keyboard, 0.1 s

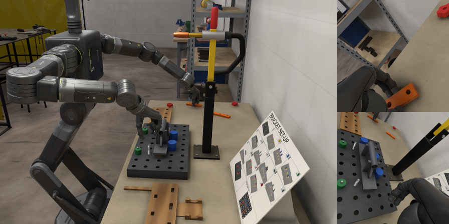R -76 499 971, 0 100 0, 69 -1 72, 42, tips 15 18 124, 24 75 125, 6 75 125, -10 40 66, -22 39 59. L 180 693 1796, 0 100 1, -46 1 -89, 21, tips 15 -28 124, 24 -64 125, 6 -64 125, -10 -40 61, -21 -40 55. Base. Camera 670, 0 39 92, 100 0 0

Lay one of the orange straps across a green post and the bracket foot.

L> a7 r9 s12 e4 x15
